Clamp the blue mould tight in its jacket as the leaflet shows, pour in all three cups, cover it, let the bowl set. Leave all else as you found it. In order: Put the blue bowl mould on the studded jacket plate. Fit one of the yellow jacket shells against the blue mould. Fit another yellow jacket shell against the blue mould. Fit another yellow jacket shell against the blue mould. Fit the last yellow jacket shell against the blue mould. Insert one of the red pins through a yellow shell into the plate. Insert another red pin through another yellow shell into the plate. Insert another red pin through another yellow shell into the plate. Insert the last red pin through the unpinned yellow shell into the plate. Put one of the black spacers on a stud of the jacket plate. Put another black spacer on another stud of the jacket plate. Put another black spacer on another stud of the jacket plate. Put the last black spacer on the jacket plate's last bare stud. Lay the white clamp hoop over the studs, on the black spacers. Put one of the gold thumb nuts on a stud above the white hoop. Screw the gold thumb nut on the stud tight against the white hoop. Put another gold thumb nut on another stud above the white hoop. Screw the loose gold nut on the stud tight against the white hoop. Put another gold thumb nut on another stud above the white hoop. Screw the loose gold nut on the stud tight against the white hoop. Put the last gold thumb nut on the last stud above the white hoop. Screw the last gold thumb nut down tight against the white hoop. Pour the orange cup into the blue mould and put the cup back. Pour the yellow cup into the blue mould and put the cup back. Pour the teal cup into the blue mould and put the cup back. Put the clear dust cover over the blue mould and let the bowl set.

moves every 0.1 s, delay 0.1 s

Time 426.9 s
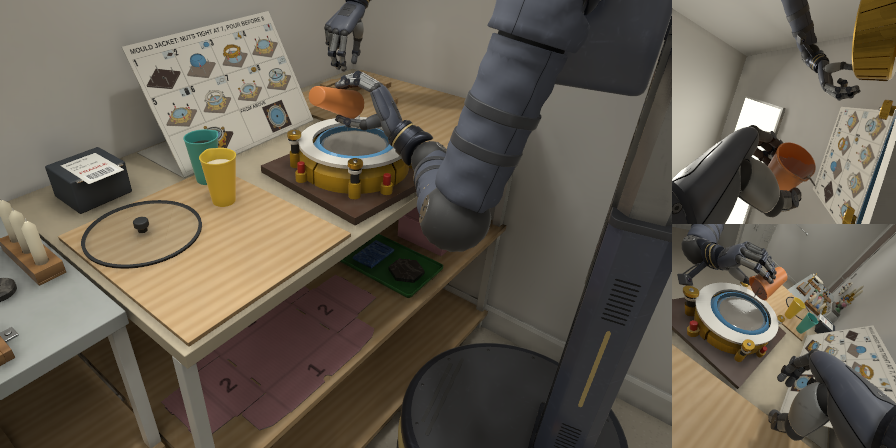C535 R505608584500600500439500421041t514519624i524574625m506575625r490540566l479539560e592555583 L501606512407510536490586450049t515484624i521419625m504421625r487423622l472424609e538604403

hold
hold
hold
hold
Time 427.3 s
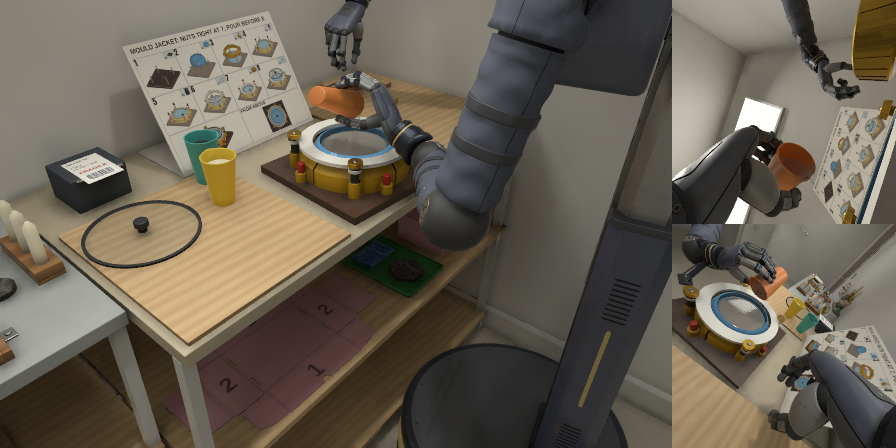C535 R505608584500600500439500421041t514519624i524574625m506575625r490540566l479539560e592555583 L501606512407510536490586450049t515484624i521419625m504421625r487423622l472424609e538604403

hold
hold
hold
hold
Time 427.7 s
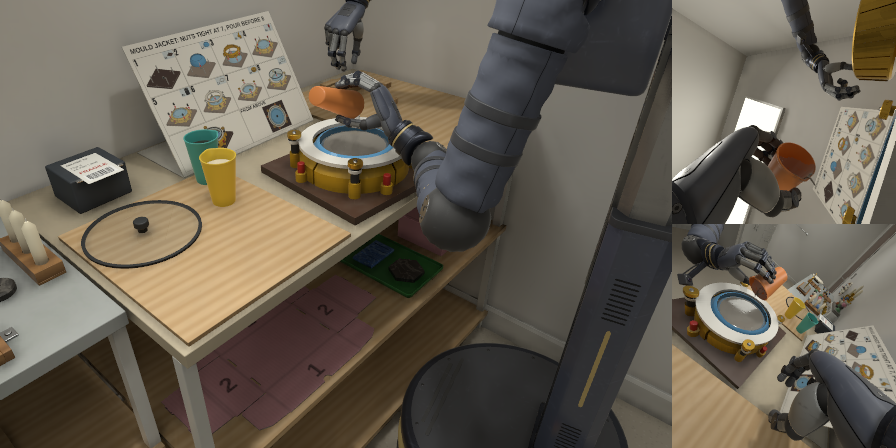C535 R505608584500600500439500421041t514519624i524574625m506575625r490540566l479539560e592555583 L501606512407510536490586450049t515484624i521419625m504421625r487423622l472424609e538604403

hold
hold
hold
hold
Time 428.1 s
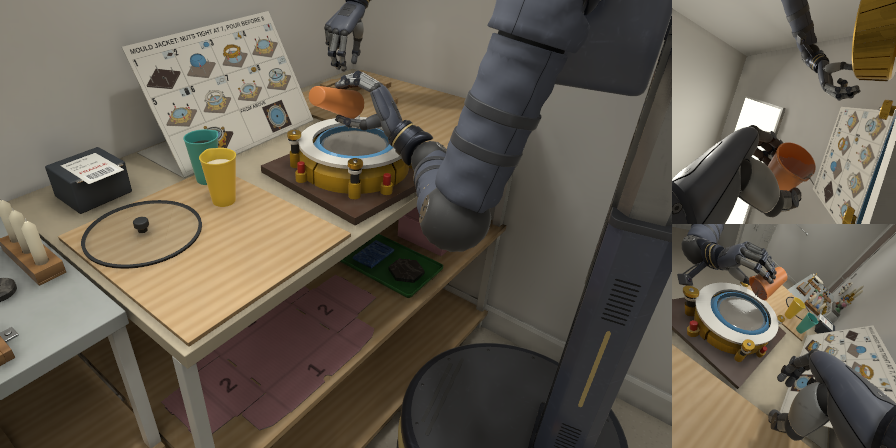C535 R505608584500600500439500421041t514519624i524574625m506575625r490540566l479539560e592555583 L501606512407510536490586450049t515484624i521419625m504421625r487423622l472424609e538604403

hold
hold
hold
hold
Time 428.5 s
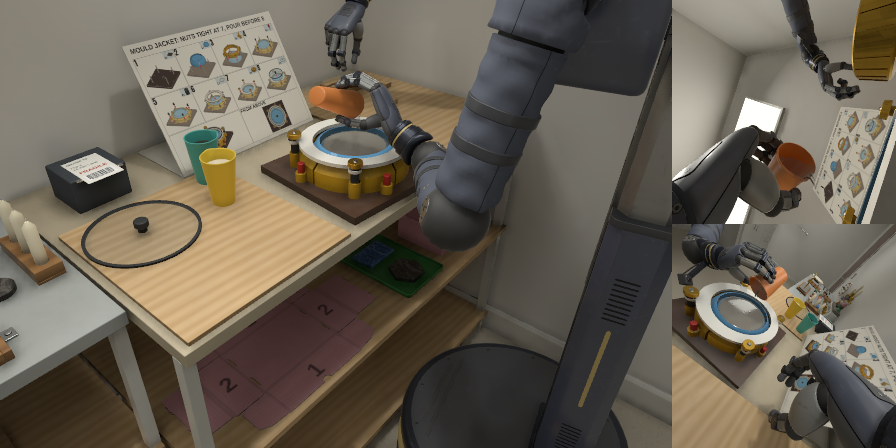C535 R505608584500600500439500421041t514519624i524574625m506575625r490540566l479539560e592555583 L501606512407510536490586450049t515484624i521419625m504421625r487423622l472424609e538604403

L499500499503500498500
L498501497506500494500
L496501496509500490500
L495501495512500488500
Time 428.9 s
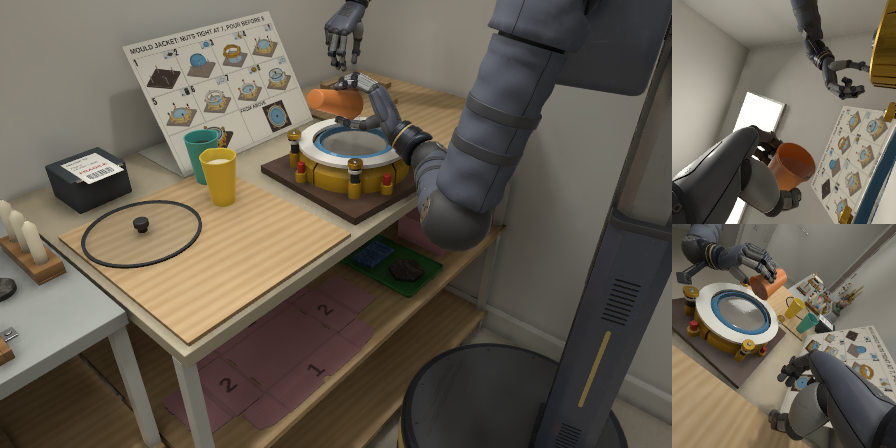C535 R505608584500600500439500421041t514519624i524574625m506575625r490540566l479539560e592555583 L500607511408513537495589455049t515484624i521419625m504421625r487423622l472424609e538604403

L494502494513500487500
L494503494513500487500
L495501495513500487500
L495498495513500486500
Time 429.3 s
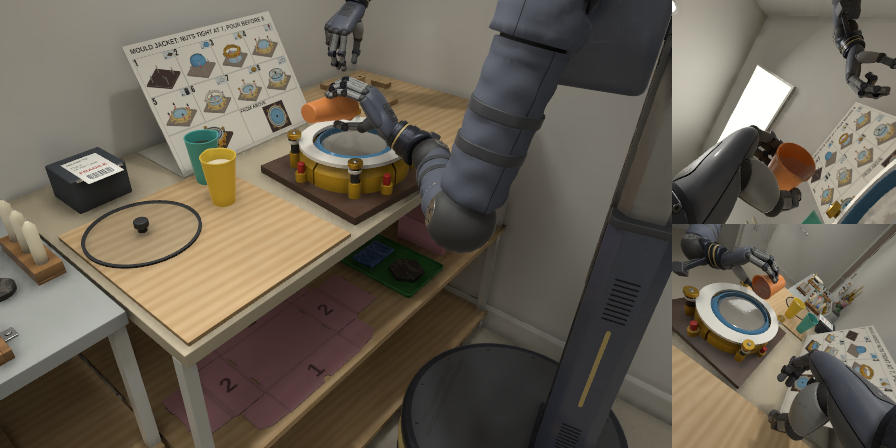C535 R505608584500600500439500421041t514519624i524574625m506575625r490540566l479539560e592555583 L498608509412524540514595473049t515484624i521419625m504421625r487423622l472424609e540605403

L495493495513500486500
L496490495512500487500
L496489495512500487500
L496489496513499486500
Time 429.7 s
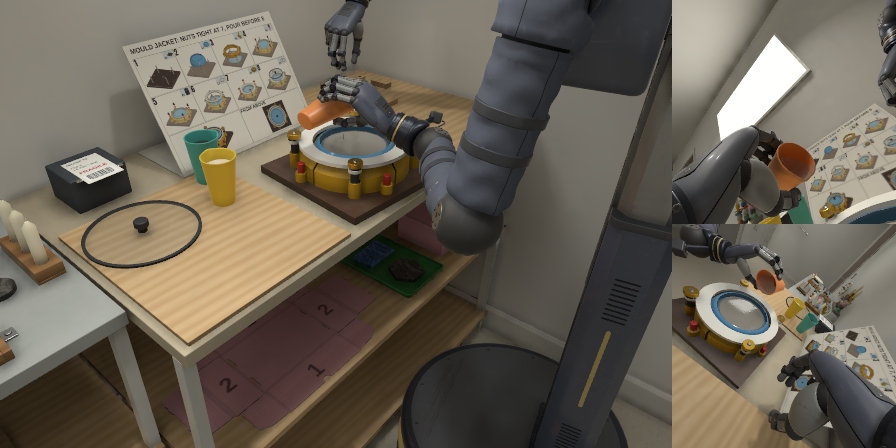C535 R505608584500600500439500421041t514519624i524574625m506575625r490540566l479539560e592555583 L496605507418533546533594492049t515484624i521419625m504421625r487423622l472424609e542605402

L496490496513499486500
L497490497513500487500
L497491497513500487500
L497493495513500488500
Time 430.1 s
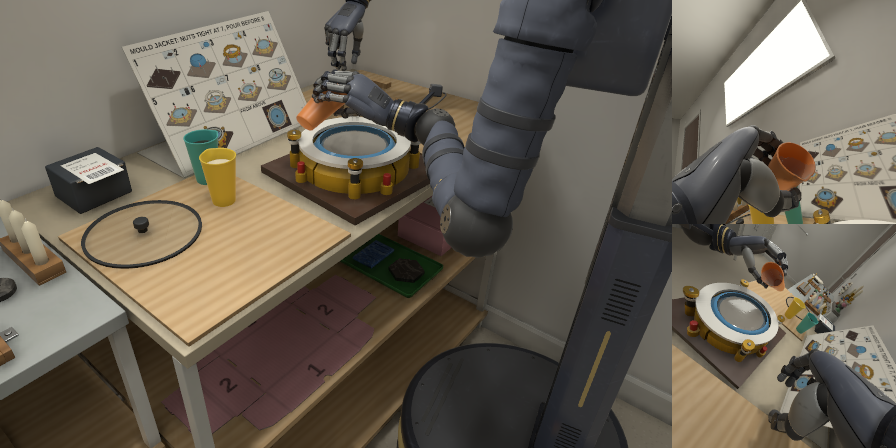C535 R505608584500600500439500421041t514519624i524574625m506575625r490540566l479539560e591555583 L495601506425540553553585510049t515484624i521419625m504421625r487423622l472424609e545606402

L494498488510499491500e499498491
L489503479507498494500e496497483
L483507467507497494500
L480510458509497493500
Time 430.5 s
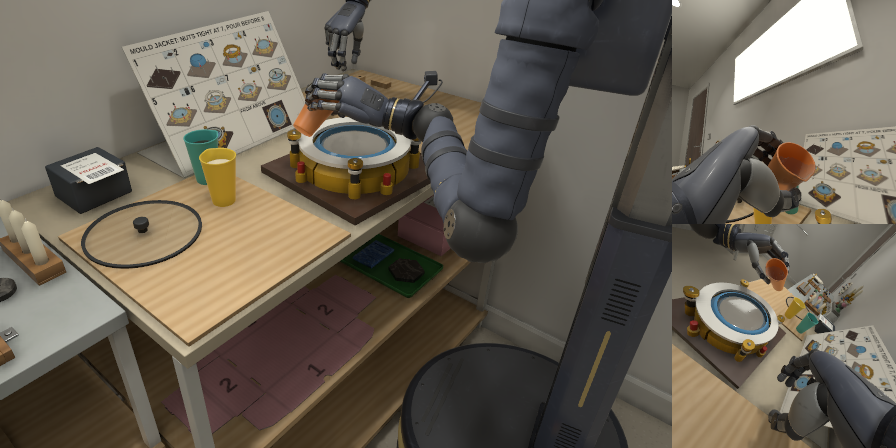C535 R505608584500600500439500421041t514519624i524574625m506575625r490540566l479539560e592555583 L491601500430542558563574522049t515484624i521419625m504421625r487423622l472424609e545605398

L478510454510496493500
L478511453510496492500
L478511454511496492500e496485464
L478510454511496492500e494483465
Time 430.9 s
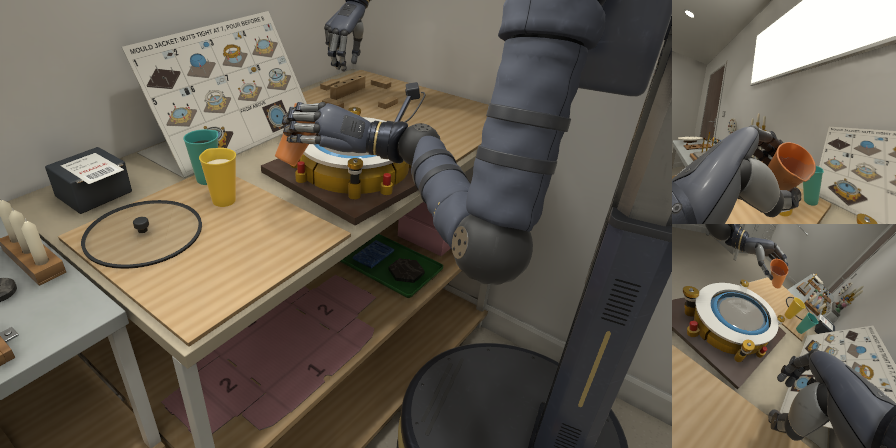C535 R505608584500600500439500421041t514519624i524574625m506575625r490540566l479539560e591555583 L481606480432541561570562536049t515484624i521419625m504421625r487423622l472424609e545601382

L477510454510495492500e496482467
L477511454510495492500e497480468
L478511454510496492500
L478511454510496492500
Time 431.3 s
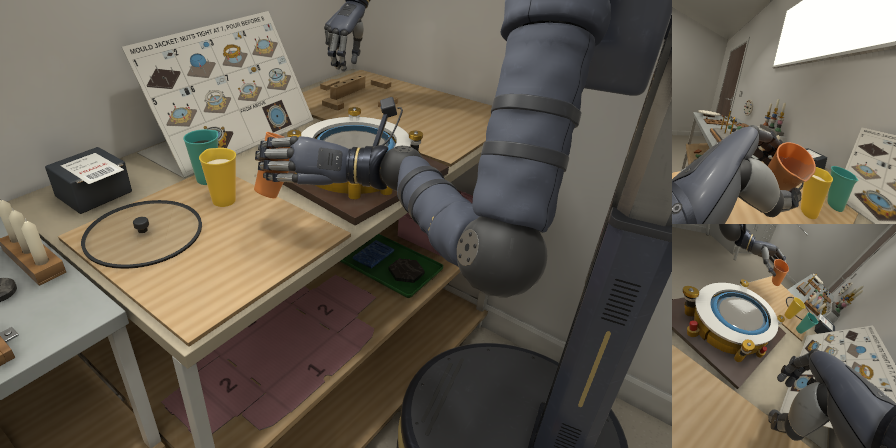C535 R505608584500600500439500421041t514519624i524574625m506575625r490540566l479539560e592555583 L471611460433539563574546549049t515484624i521419625m504421625r487423622l472424609e543593368

L478510453510496492500
L478510454510496492500
L478510454510496492500e506482479
L477511455511496492500e522492486
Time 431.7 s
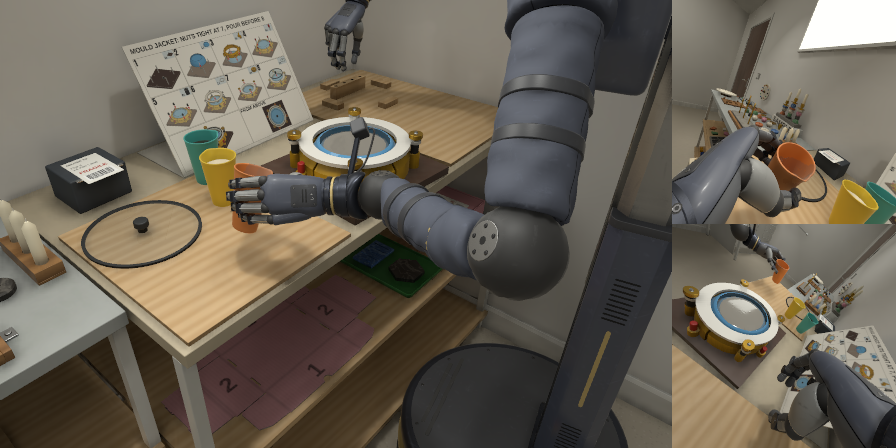C535 R505608584500600500439500421041t514519624i524574625m506575625r490540566l479539560e591555583 L461615439435538566576528559049t515484624i521419625m504421625r487423622l472424609e542583355

L478511455511496492500e537504496
L479511454510495492500e540510503
L480511455509495492500e532510506
L481512460508496493500e522510509
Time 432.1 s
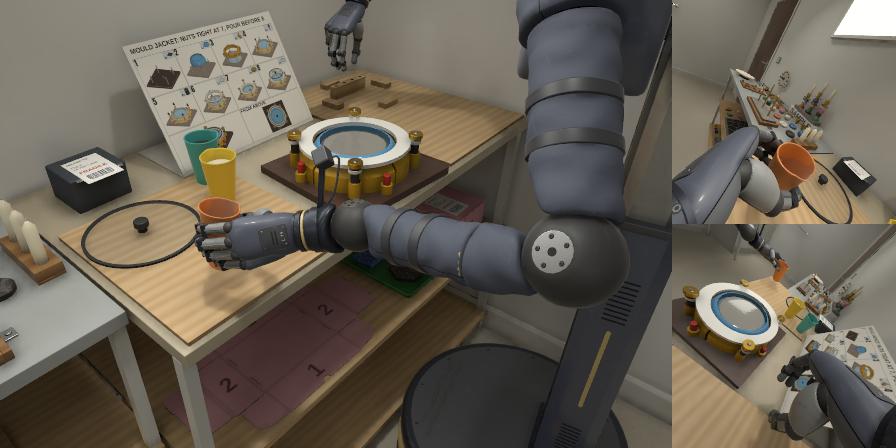C535 R505608584500600500439500421041t514519624i524574625m506575625r490540566l479539560e591555583 L452620420435535568574508567049t515484624i521419625m504421625r487423622l472424609e554582352

L488517475505498496500e518515516
L495520491502499499500t501486498e516520523
L499517499t500494500i500502501m500499500r500496501l500495500e513519523
L501513501t500508501i500491501m500489500r500487501l500487500e510514518
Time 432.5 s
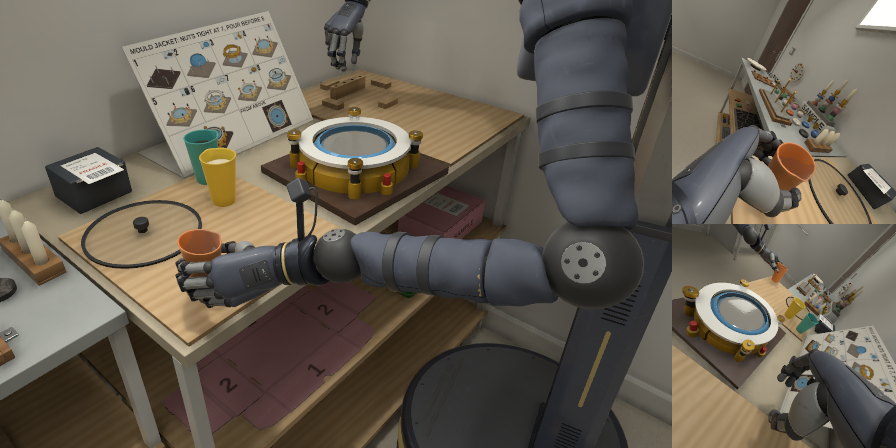C535 R505608584500600500439500421041t514519624i524574625m506575625r490540566l479539560e592555583 L447628411435534568573500569049t515484624i521419625m504421625r487423622l472424609e563589359

L501507500t500518500i500485500m500483500r500485501l500480497e505507510
L500502500t500520499i500485499m501485500r500484499e502502504
Lt500513499i500491499l500492497
Li500497500l500497499
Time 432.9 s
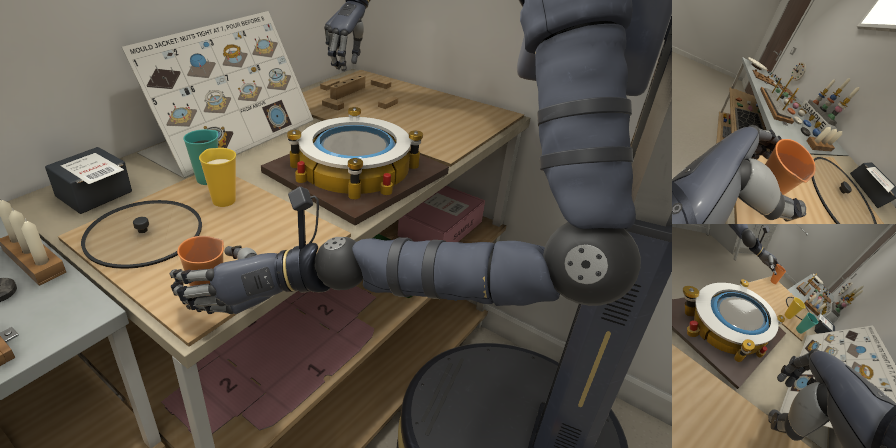C535 R505608584500600500439500421041t514519624i524574625m506575625r490540566l479539560e592555583 L447630411435534568573500569083t515501624i521404625m504404625r487405622l472404607e566592364

hold
hold
hold
hold
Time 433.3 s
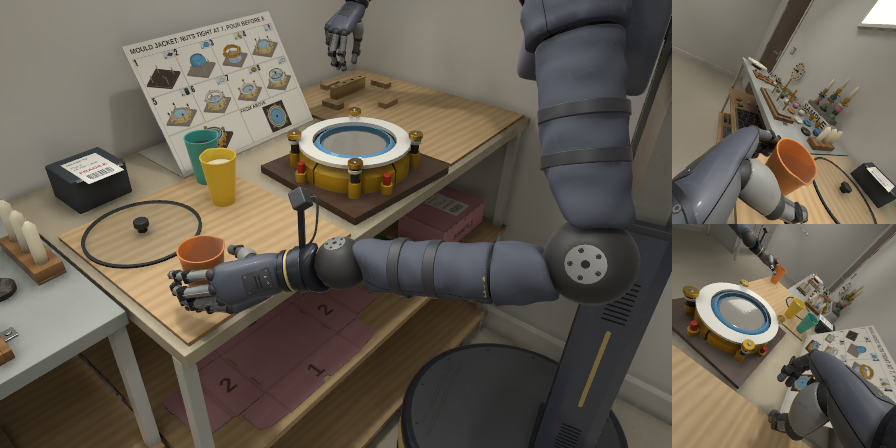C535 R505608584500600500439500421041t514519624i524574625m506575625r490540566l479539560e592555583 L447630411435534568573500569087t515504624i521402626m504403625r487403622l472402606e566593364

hold
hold
L505496495e507498498
L510491490e515495495
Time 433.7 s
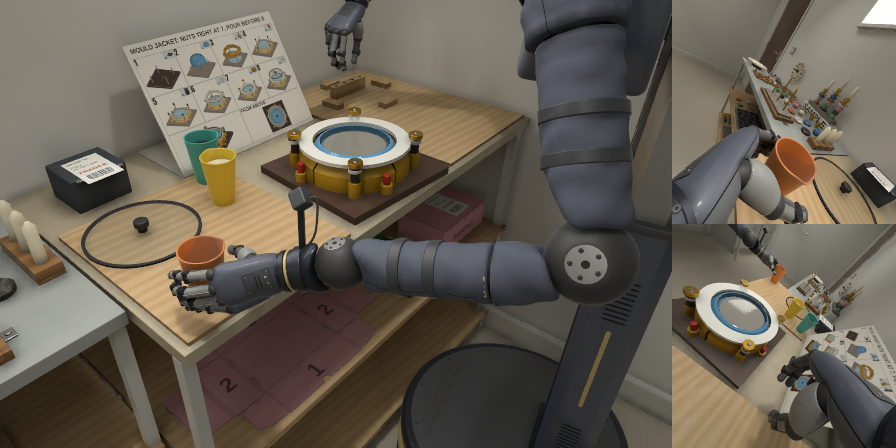C535 R505608584500600500439500421041t514519624i524574625m506575625r490540566l479539560e592555583 L448630411435534568573500569087t515504624i521402626m504403625r487403622l472402606e566592364

L514486486e518492493
L515483485e519490492
L516479484e520487490
L515477484e520485488
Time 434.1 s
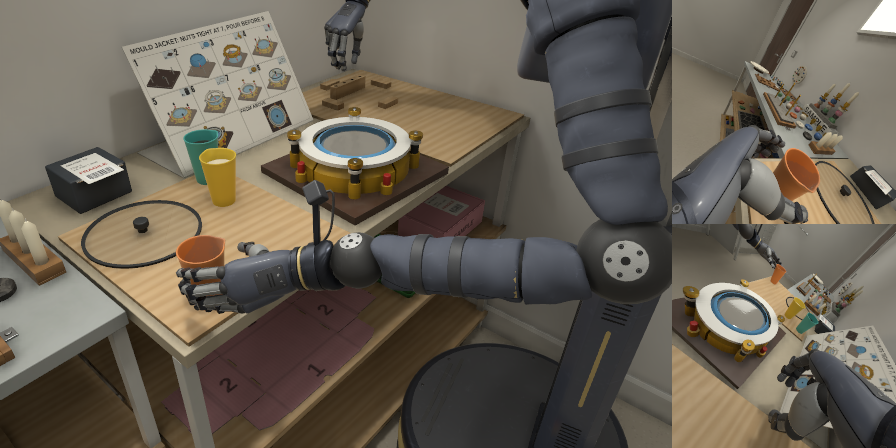C535 R505608584500600500439500421041t514519624i524574625m506575625r490540566l479539560e591555583 L454624404435534568572500569087t515504624i521402626m504403625r487403622l472402606e573589361

L513479486e517487490
L510484490e513491494
L505491495e507496498
Le502499500
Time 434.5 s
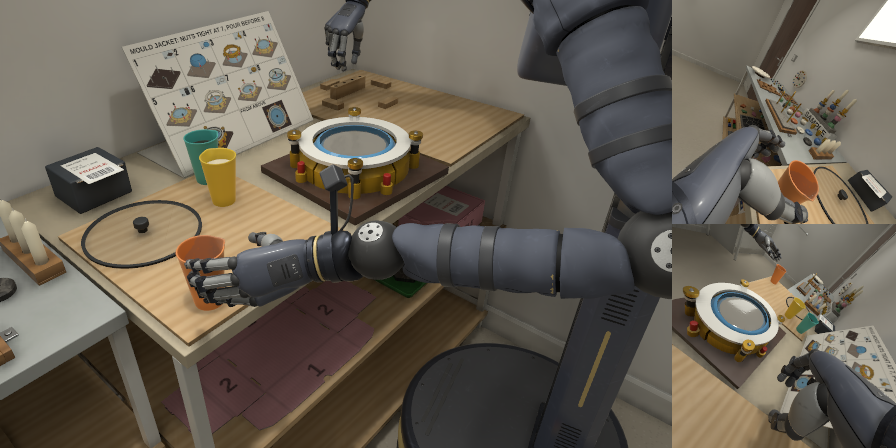C535 R505608584500600500439500421041t514519624i524574625m506575625r490540566l479539560e591555583 L459615399435534568573501569087t515504624i521402626m504402625r487403622l472402606e580583356

hold
hold
hold
hold
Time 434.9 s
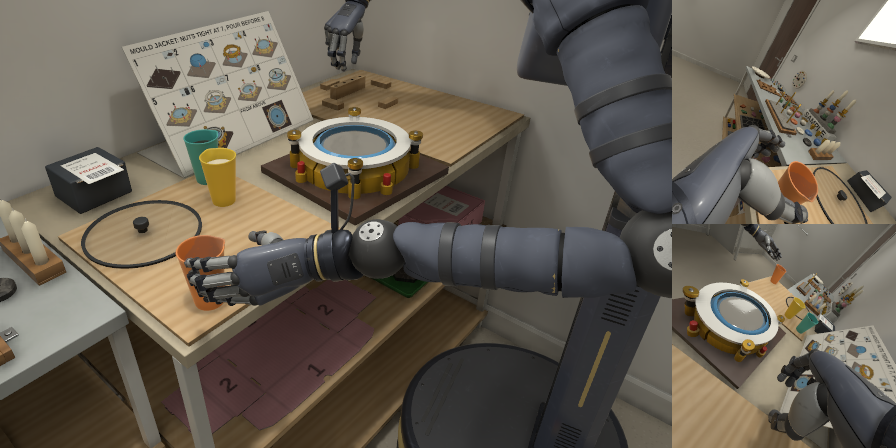C535 R505608584500600500439500421041t514519624i524574625m506575625r490540566l479539560e592555583 L459615399435534568573500569087t515504624i521402626m504402625r487403622l472402606e580583356

hold
hold
L500489501e499495495
L499478505500500499500e496491489
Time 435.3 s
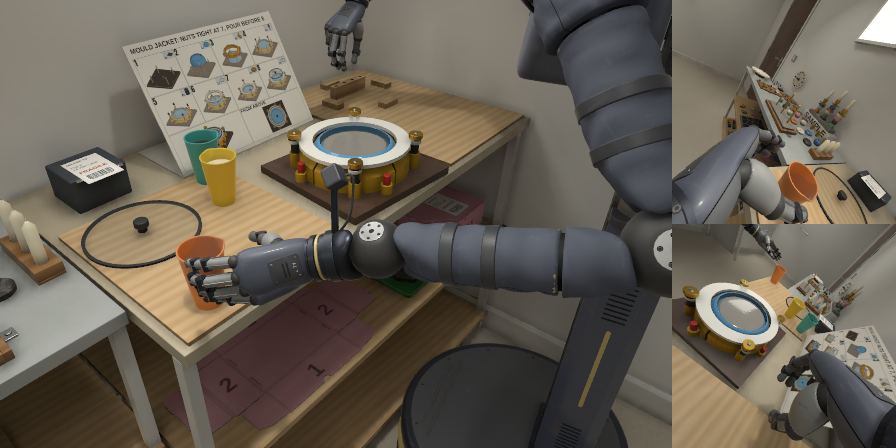C535 R505608584500600500439500421041t514519624i524574625m506575625r490540566l479539560e592555583 L459615399435534568572500569087t515504624i521402626m504402625r487403622l472402606e580583356

L498474518499499498500e486491486
L497477532497498497500
L495486544496497496500
L494495550496497495500e465519513
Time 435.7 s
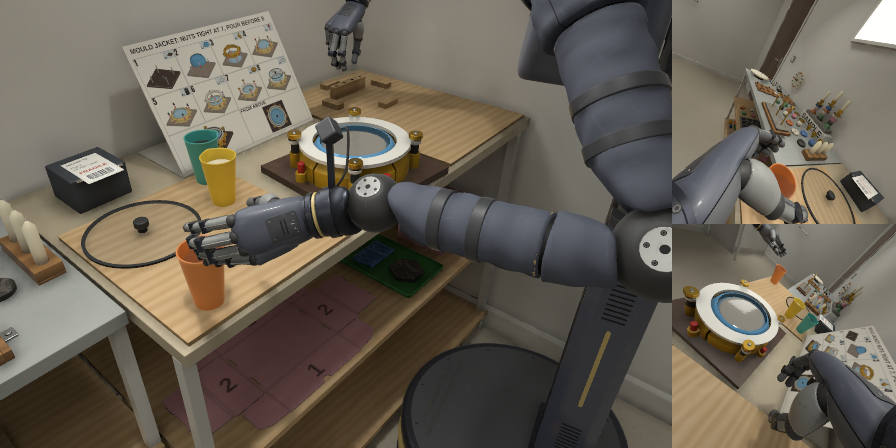C535 R505608584500600500439500421041t514519624i524574625m506575625r490540566l479539560e592555583 L458605409435538566571500571087t515504624i521402626m504402625r487403622l472402606e575580351

L494499553496497495500e464525523
L494500552495497495500e466529532
L495501552495497495500e468531541
L495501552496497495500e471529547
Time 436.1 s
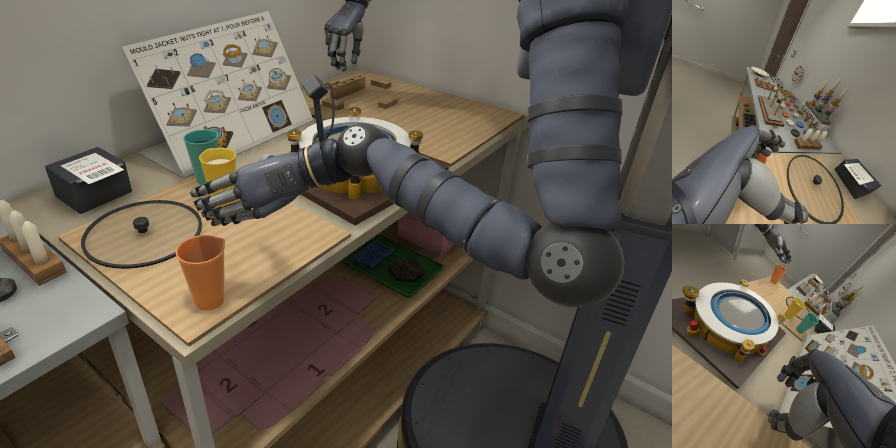C535 R505608584500600500439500421041t514519624i524574625m506575625r490540566l479539560e592555583 L455605431435547559567500574087t515504624i521402626m504402625r487403622l472402606e560591361

L494500552496497495500e473525552
L494500552496497495500e475521556
L494501553496497495500e476516558
L494501552496497495500e478511558
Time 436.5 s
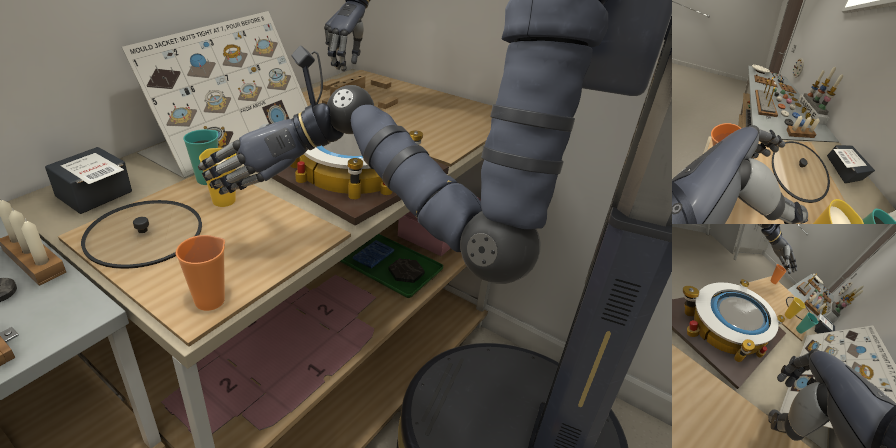C535 R505608584500600500439500421041t514519624i524574625m506575625r490540566l479539560e592555583 L453605454436555553563500578087t515504624i521402626m504402625r487403622l472402606e548602384

L495500552496498495500e475504554
L496501549496498495500e470497544
L496507534497498496500e473494525
L497513518498499498500e481494509
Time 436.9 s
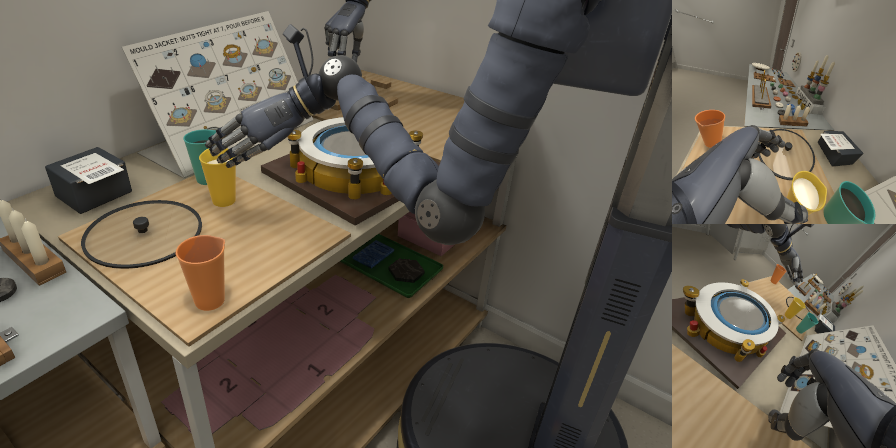C535 R505608584500600500439500421041t514519624i524574625m506575625r490540566l479539560e592555583 L451606476438563547560500580087t515504624i521402626m504402625r487403622l472402606e537604407

L499510506e491497500
Le497499499
hold
hold
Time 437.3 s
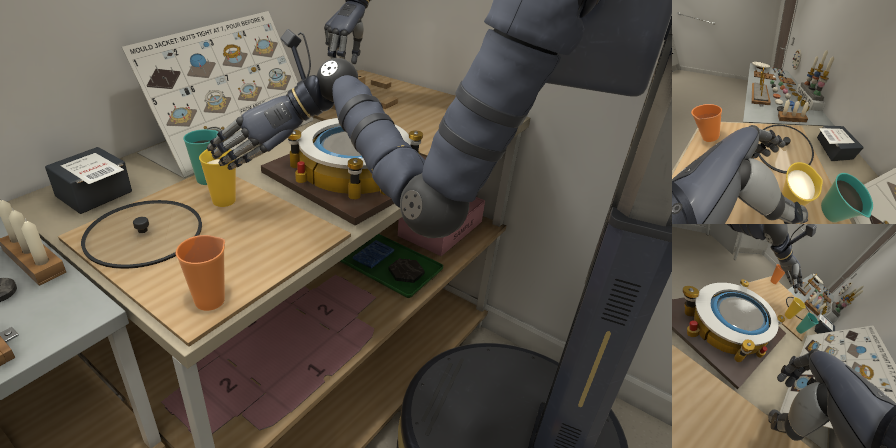C535 R505608584500600500439500421041t514519624i524574625m506575625r490540566l479539560e592555583 L450610478438564545559500580087t515504624i521402626m504402625r487403622l472402606e532603409

hold
L500500500
hold
hold
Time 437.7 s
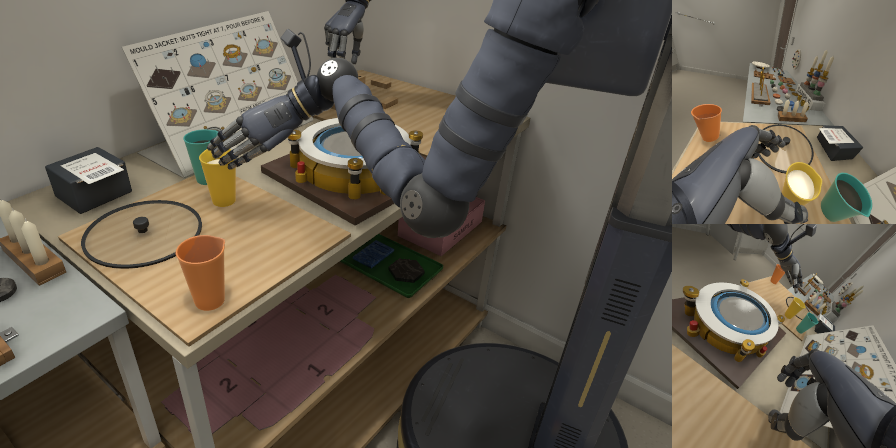C535 R505608584500600500439500421041t514519624i524574625m506575625r490540566l479539560e592555583 L450610479438564546560500580087t515504624i521402626m504402625r487403622l472402606e532603409

L496509503
L492520506
L488527508
L487529509e490496505
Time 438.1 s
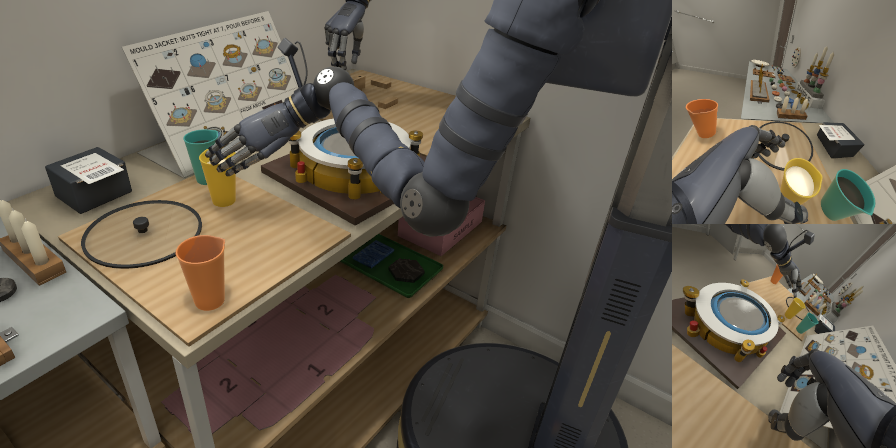C535 R505608584500600500439500421041t514519624i524574625m506575625r490540566l479539560e592555583 L448615480438564546560500580087t515504624i521402626m504402625r487403622l472402606e532603410

L487527510e483493503
L486523509t500495500i500503500m500504500r500504500l500503501e486494506
L487519508t500494500i500504500m500505500r500505500l500504502e492496510
L490515508t500494500r500505500l500502501
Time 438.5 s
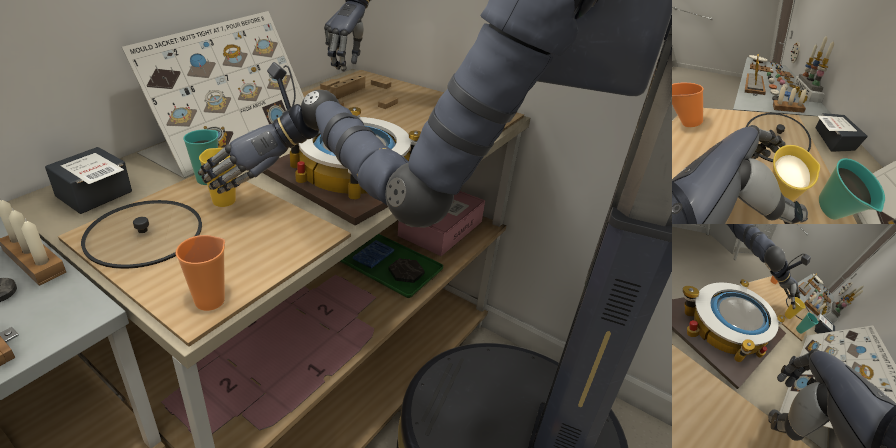C535 R505608584500600500439500421041t514519624i524574625m506575625r490540566l479539560e592555583 L442627485438564546560500580082t515501624i521404626m504404625r487405622l472404607e527601413

L495508505t500495500i500503500m500505500r500505500l500505502
L499502501t500494500i500504500m500505500r500505500l500504501
Lt500495500m500505500r500505500l500504501
Lt500495500i500503500m499505500r500505500l500507501
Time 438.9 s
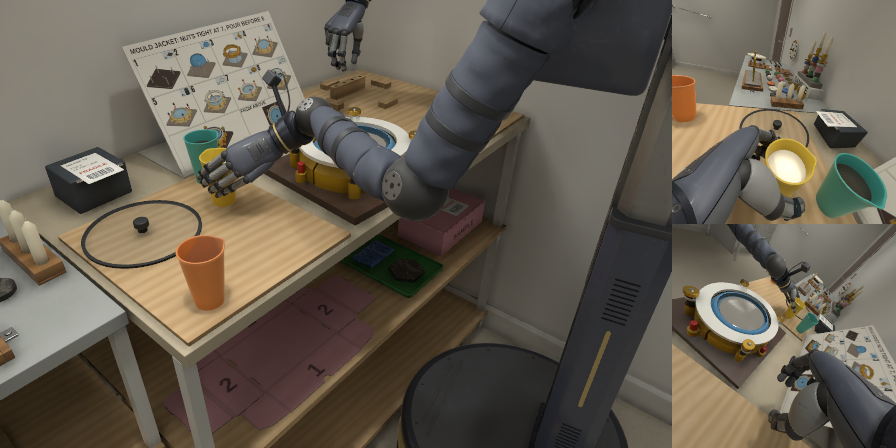C535 R505608584500600500439500421041t514519624i524574625m506575625r490540566l479539560e592555583 L440630486438564546560500580070t515494624i521409626m505411625r487411621l472409608e526600416

Lt500495500i500504500m499505500r500505500l500508501
L500500500t500495500m500505500r500505500
Lt500495500i501503500m501500500r500505500l500505500
Lt500501500i501504500m500499500r500505500l500504500
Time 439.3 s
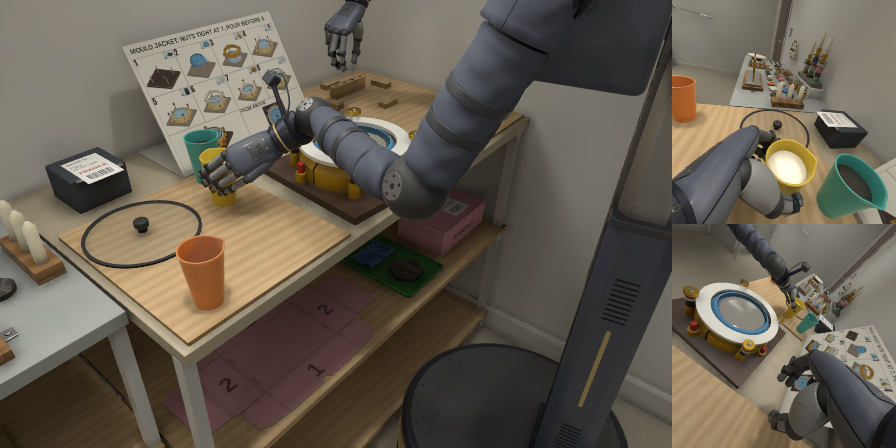C535 R505608584500600500439500421041t514519624i524574625m506575625r490540566l479539560e592555583 L440630486438564546560500580061t515490624i520413626m504415626r488417621l472417609e526600416

Lt500501500r500505500l500504500
Lt500497500i500501500m500502500r500499500l500497500
Lt500489500i499502500m500503500
Lt501484499i499505500m500505499
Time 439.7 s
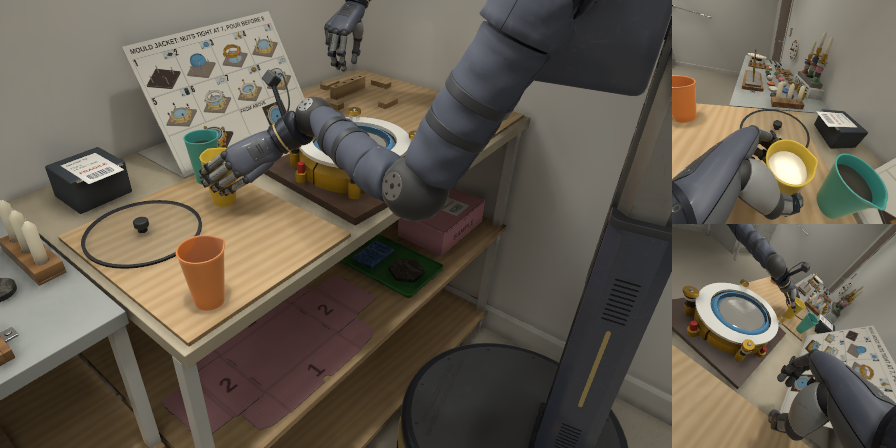C535 R505608584500600500439500421041t514519624i524574625m506575625r490540566l479539560e591555583 L440630486438564546560500580060t515490624i521414626m504415626r487420622l472419609e526600416

Lt501484498i500507500r500501500
Lt501485498i500509500m500506499r500502500l500501500
Lm500507499l500502500
Li500509499r500502500
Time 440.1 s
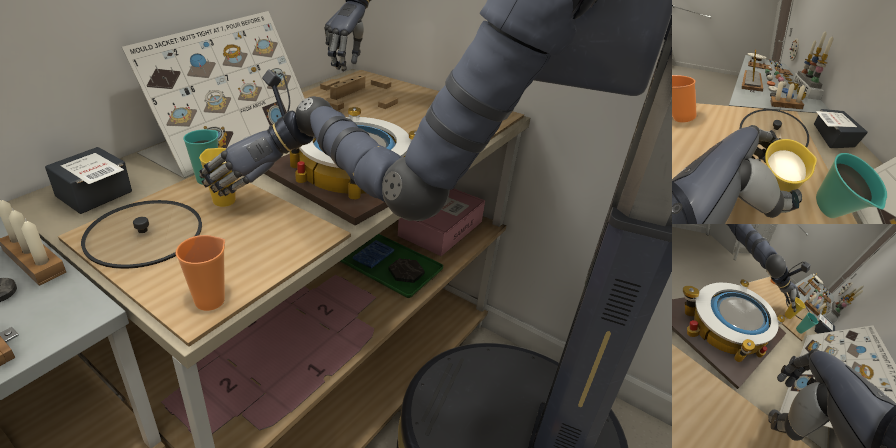C535 R505608584500600500439500421041t514519624i524574625m506575625r490540566l479539560e592555583 L440630486438564546560500580055t516486624i521415626m504416625r487420622l472418609e526600416

L500499500r500502500
L500494500
L500487500
L500484499t501484498i500508500m501506500r500502500l500502500
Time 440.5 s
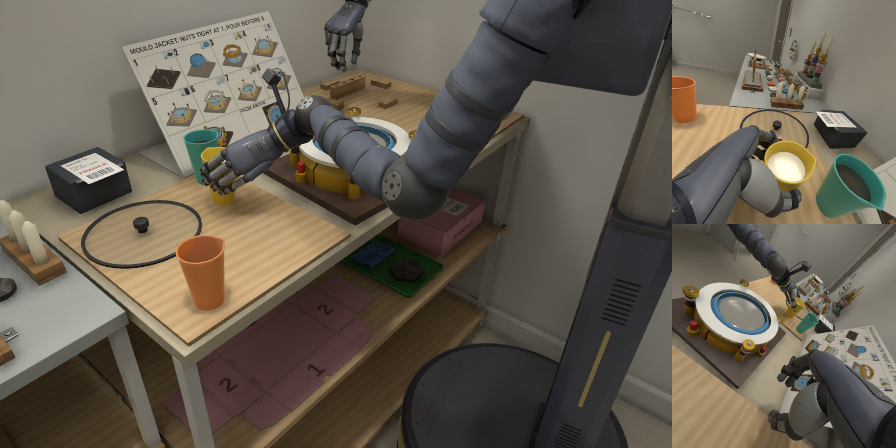C535 R505608584500600500439500421041t514519624i524574625m506575625r490540566l479539560e592555583 L440628486439564546560500580052t515485624i521417625m504418625r487421622l472419609e526600416

L501484499
L501489500
Lm500507499r500503500l500501500
hold
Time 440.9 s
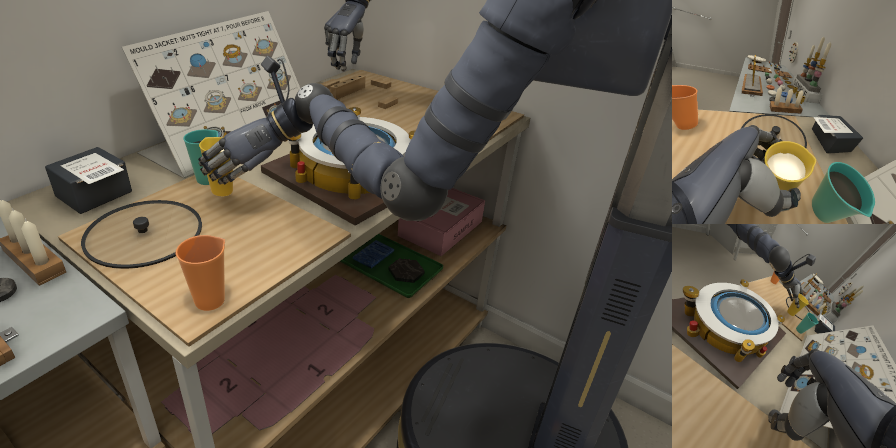C535 R505608584500600500439500421041t514519624i524574625m506575625r490540566l479539560e591555583 L440623486438564546560500580050t514483624i521418625m504418626r487422622l472421609e525600416

hold
L503497501500503500500
L507495503499506501500
L511493504498509501500
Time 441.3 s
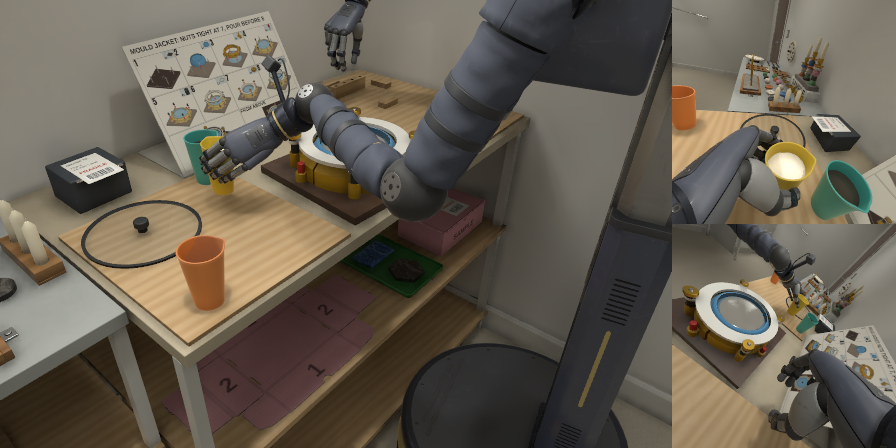C535 R505608584500600500439500421041t514519624i524574625m506575625r490540566l479539560e592555583 L441623487440564547562500578048t514483624i521419625m504419626r487423622l472421609e525600415

L513492506498512501500t502488498m500505499r500503499e498499483
L515490508497515502500e496498479
L516489508497517502500
L518488509497519502500
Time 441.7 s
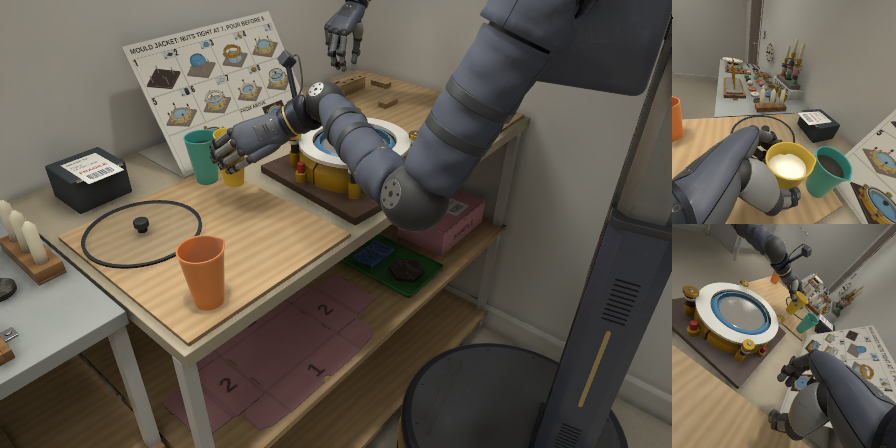C535 R505608584500600500439500421041t514519624i524574625m506575625r490540566l479539560e592555583 L447620490448565556576505565048t515482624i521419626m504420625r487424621l472421609e524600408

L519488510496519502500
L518488510497518502500
L518488510497518502500
L517488509497518502500e487489482
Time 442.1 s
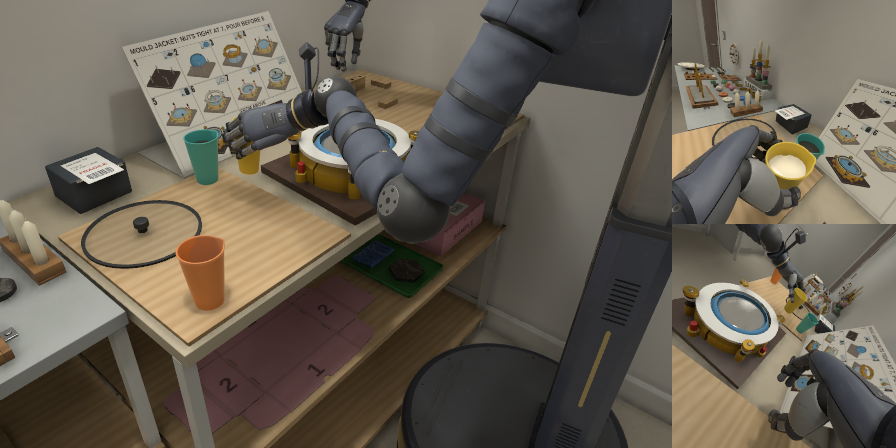C535 R505608584500600500439500421041t514519624i524574625m506575625r490540566l479539560e591555583 L454615494461567564589509544048t515482624i521419626m504420625r487424621l472421609e523598400

L517488510497518502500
L517488510497518502500
L518488510496518502500
L518487510496518502500
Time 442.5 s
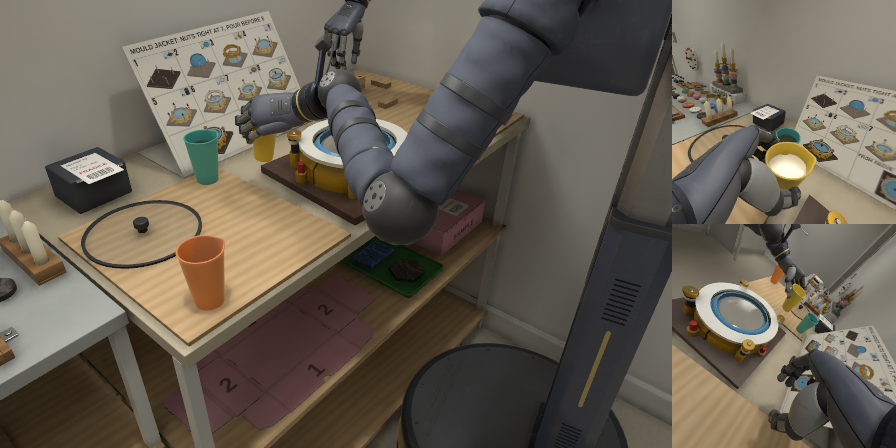C535 R505608584500600500439500421041t514519624i524574625m506575625r490540566l479539560e592555583 L462611499478569569597514518048t515482624i521419626m504420625r487424621l472421609e518594393

L518488510497519501500
L517487510497519501500e480482491
L517487510497518502500e480481494
L517488511497518502500e481482496
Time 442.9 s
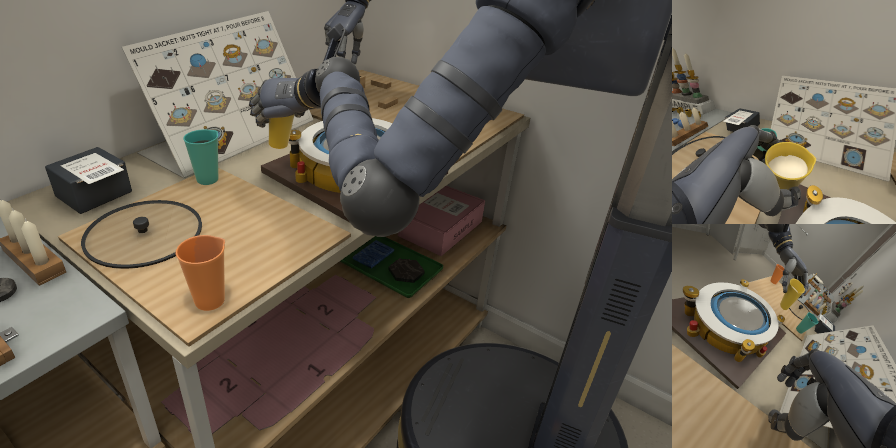C535 R505608584500600500439500421041t514519624i524574625m506575625r490540566l479539560e592555583 L472605504497573568598517486048t515482624i521419626m504420625r487424621l472421609e510587389

L517488511497518502500e481482498
L518487511497518502500e480481500
L518487511496518502500e480480503
L517488511496518502500e481479505
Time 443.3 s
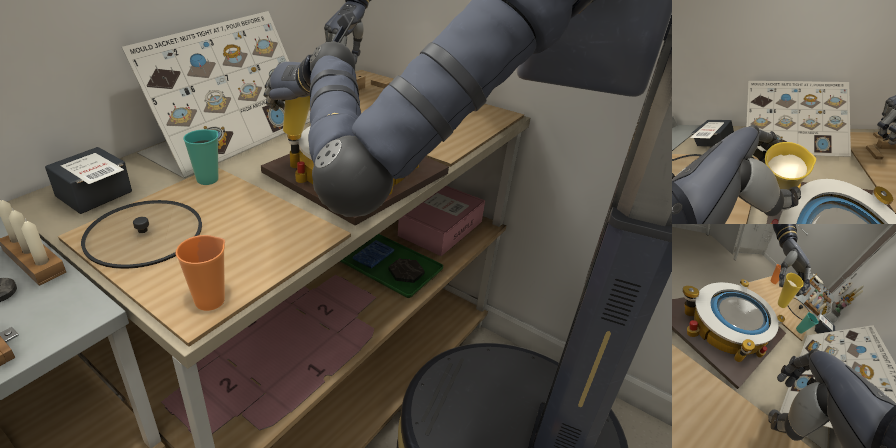C535 R505608584500600500439500421041t514519624i524574625m506575625r490540566l479539560e592555583 L480601509513576563589518459048t516482624i521419626m504420625r487424621l472421609e502580388

L517489511497518502500t500486498i500507499m500505499l501501500e482479506
L514491509497516501500l501503500e484481506
L511495507498513501500e487484505
L507501504499508501500
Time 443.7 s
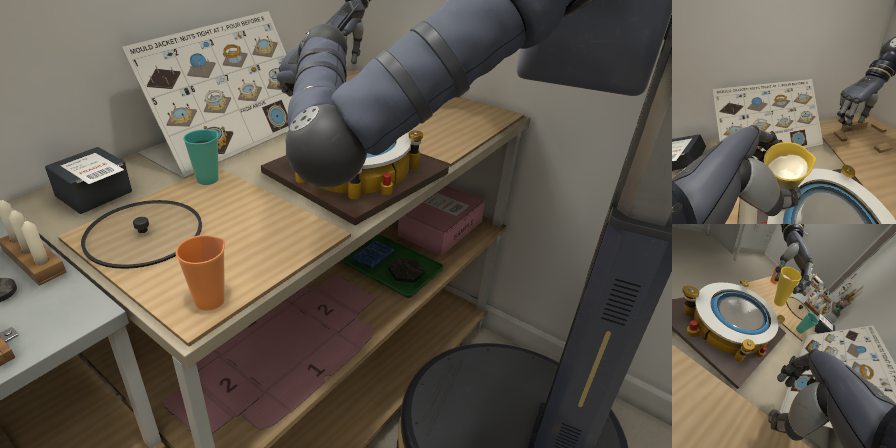C535 R505608584500600500439500421041t514519624i524574625m506575625r490540566l479539560e592555583 L487597513526580554576518437047t515482624i521420625m504420625r487424621l473423609e495571391

L505507502
L503505501500501500500
hold
hold
